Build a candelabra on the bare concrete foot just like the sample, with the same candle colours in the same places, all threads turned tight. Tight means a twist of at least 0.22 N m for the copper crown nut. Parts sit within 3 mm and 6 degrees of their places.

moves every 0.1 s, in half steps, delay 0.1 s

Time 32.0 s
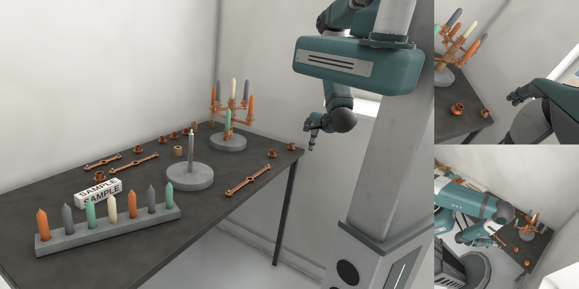C523 R591594504497588548506453588096t515488623i521606624m504606625e595498516

hold
Rm500498500
Ri498500500m500481499
Ri496500500m500456485
Ri495500500m501444462
Rm502458456
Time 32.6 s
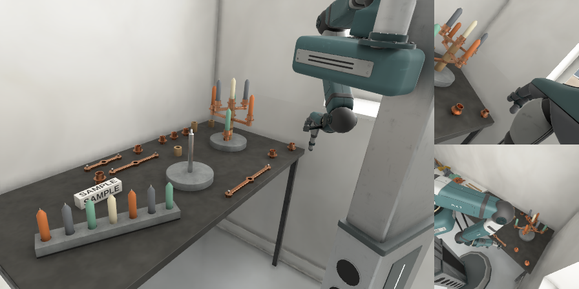C523 R591594504497588548506453588092t515488623i519606624m504585623e595498516

Ri498500500m502481468
hold
Rm501498493
Rm500500495
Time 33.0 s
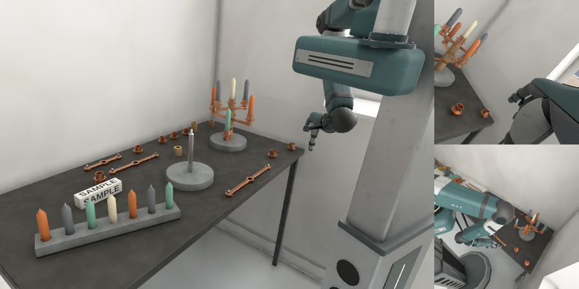C523 R591594504497588548506453588072t515488623i516605624m506544579e595498516

R500494518
R497486548
R497476575500498500500
R498472591
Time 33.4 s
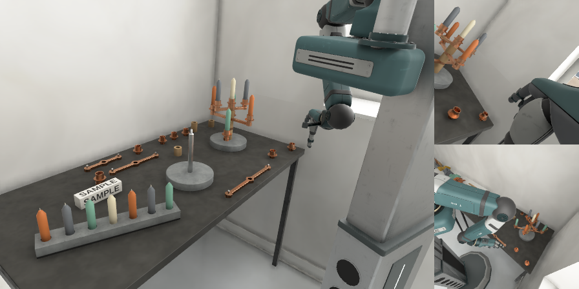C523 R590593510497588548505453588072t515488623i516605624m506544574e595494517

R512462588492504500500
R533450575482510500500
R549440563476516503500
R555438558471516504500
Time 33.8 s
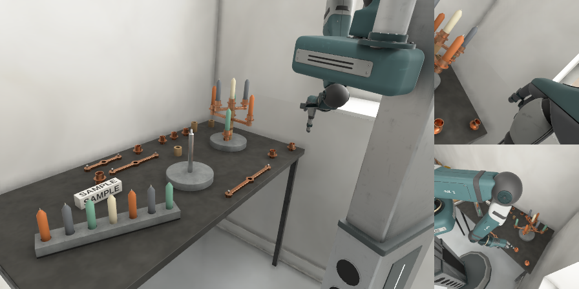C523 R595584527499592540509460591072t515488623i516605624m506544574e597471518

R558438555469516504500
R559438557469516504500
R559440554470516505500
R558444553471514507500
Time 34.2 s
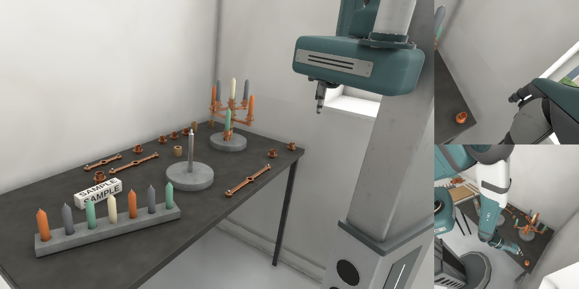C523 R606571539499598520521481596072t515488623i516605624m506544574e605441508

R551450545474512507500
R543456539478510506500
R531470526484506503500
R516486512
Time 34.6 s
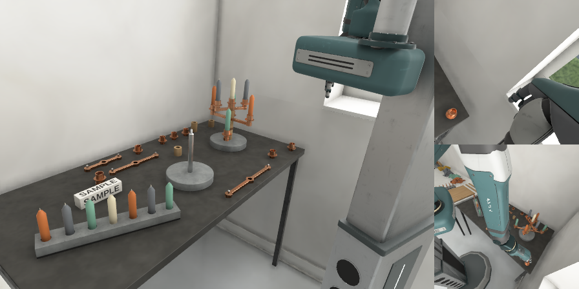C523 R616561548495600503530498595072t515488623i516605624m506544574e608425497

hold
hold
hold
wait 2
B501500505
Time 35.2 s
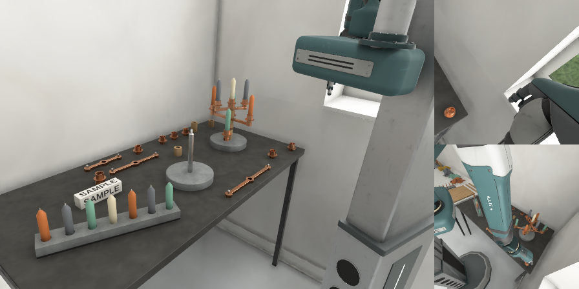C523 R617561548495600501530500595072t515488623i516605624m506544574e609423496

B502500513
B503500522
B504500531
R499500499 B505500539
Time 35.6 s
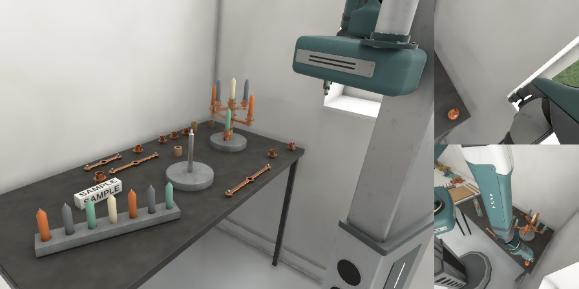C523 R613561549495600501527500596072t515488623i516605624m506544574e606424496

B507500547
B508500554
R499500501 B509500560
B509501566
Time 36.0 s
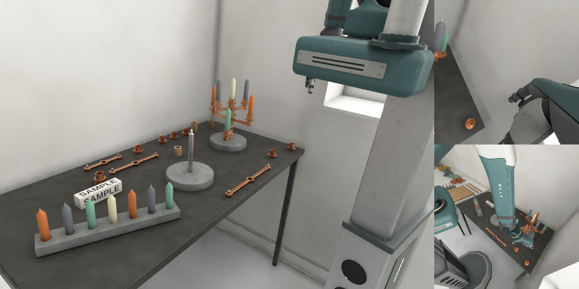C523 R594561552495600501514500599072t515488623i516605624m506544574e594423498

R499500499 B510501572
B511501576
B512501578
B512501582
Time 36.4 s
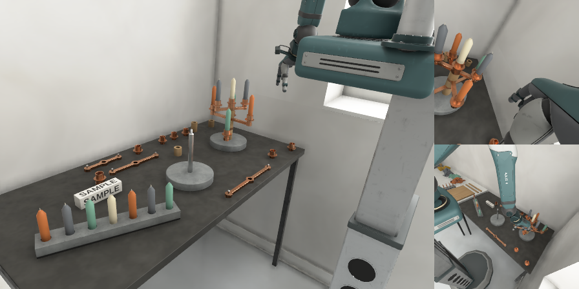C523 R565561550495600500494500600072t515488623i516605624m506544574e576424499

B512501585
R499498499 B512501586
B512501585
B512501584
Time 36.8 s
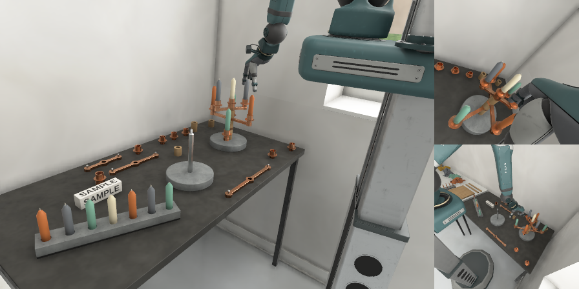C523 R531561542495600498470500595072t515488623i516605624m506544574e555423494

B512501583
R500500500 B512501580
B511501576
B510501572
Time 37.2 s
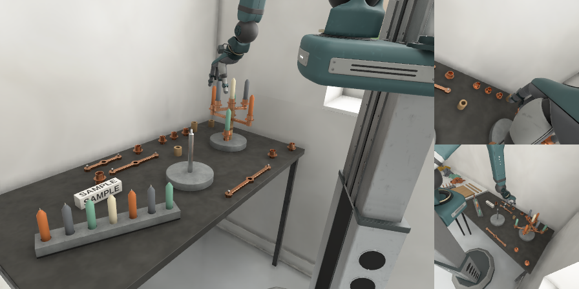C523 R500561525495600497447500585072t515488623i516605624m506544574e535423484

B509501567
B509501561
R500500500 B508501554
B507501547
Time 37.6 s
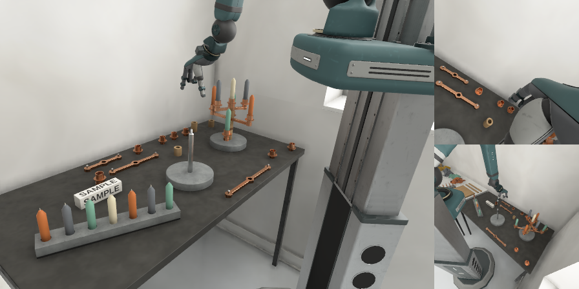C523 R479561506496600496432500573072t515488623i516605624m506544574e521423473

R501500501 B506501540
B504500532
B503500523
B502500514
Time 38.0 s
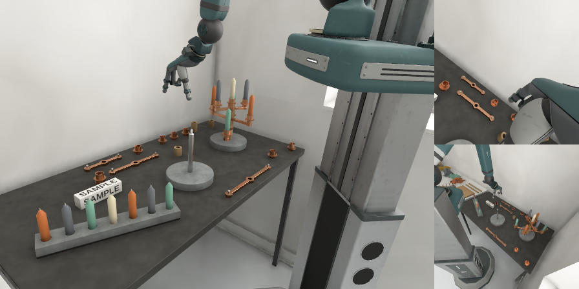C523 R468561493497600496423500564072t515488623i516605624m506544574e514423465

R501500501
B505500494
B513500480
B523500464
